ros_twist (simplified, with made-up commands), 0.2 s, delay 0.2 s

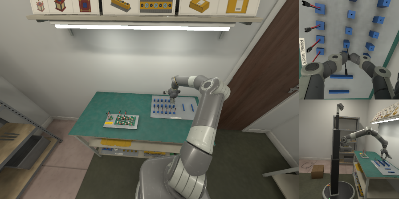R 724 -172 124, 12 -1 -99, 99 -8 12, 2, tips 0 -14 175, 30 122 159, 0 11 177, -30 122 159. Base. Head -7 46. Camera 20 147 897, 69 -9 -72, -12 -99 0

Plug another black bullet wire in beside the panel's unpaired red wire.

twist: {linear: {x: 0.001, y: 0.000, z: 0.055}, angular: {x: 0.00, y: 0.00, z: 0.00}}
gripper: {position: 0.000}
thumb: {thumb_x: 0.000, thumb_y: 0.000, thumb_z: 0.000}
index: {index_x: 0.000, index_y: -0.024, index_z: 0.017}
middle: {middle_x: 0.000, middle_y: -0.007, middle_z: -0.001}
ring: {ring_x: 0.000, ring_y: -0.024, ring_z: 0.016}
cmd_vel: {linear: {x: 0.000, y: 0.000}, angular: {z: 0.00}}
head: {pan: 0.00, tilt: 0.00}
